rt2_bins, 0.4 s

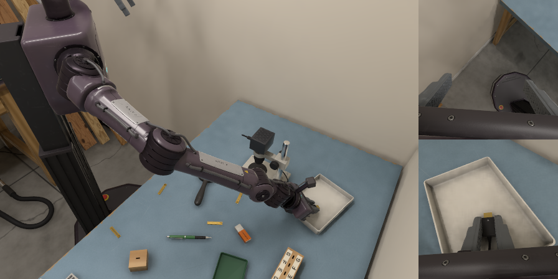R 673 -565 23, 76 -5 -65, -7 -100 0, 19. L 280 320 424, 40 -17 -90, -32 -95 4, 110. Base. Camera 170 -965 859, 24 68 -69, 94 -34 -1

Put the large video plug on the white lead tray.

0 128 128 128 128 128 128 172 128 128 128 128 128 128 0 128 128 128
